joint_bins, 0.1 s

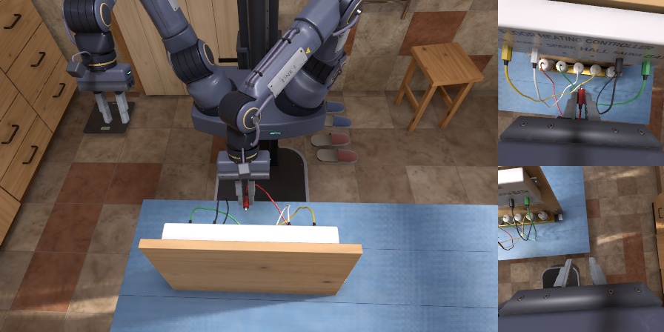R joints -6 -11 -6 102 -21 69 1, 387 -321 1143, 34 0 -94, -1 -100 0, 31. L joints -34 39 0 82 -34 57 50, 534 -14 1023, 34 2 -94, 2 -100 -1, 13. Torso joints 498. Base. Camera 919 41 1707, -57 -6 -82, -4 100 -5

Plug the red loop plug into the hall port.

128 128 128 128 128 128 128 72 130 135 128 118 128 130 124 1 128 128 128 128
